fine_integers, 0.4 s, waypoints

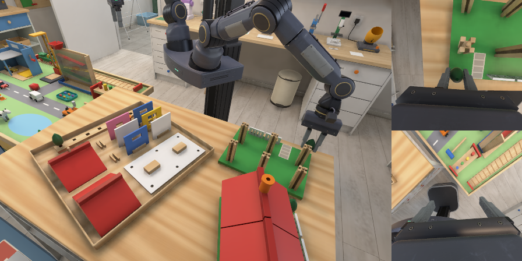R 373 -242 1050, 0 0 -100, 0 -100 0, 110. L -24 750 829, 22 13 -97, 51 -86 0, 30. Base. Camera 620 1011 1345, -40 -65 -65, -87 49 4
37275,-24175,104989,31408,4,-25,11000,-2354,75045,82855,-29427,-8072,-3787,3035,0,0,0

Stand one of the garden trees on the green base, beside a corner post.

37253,-24187,104994,31425,2,-19,11000,-2311,74947,82641,-29369,-8117,-3802,0,-17,7,-2
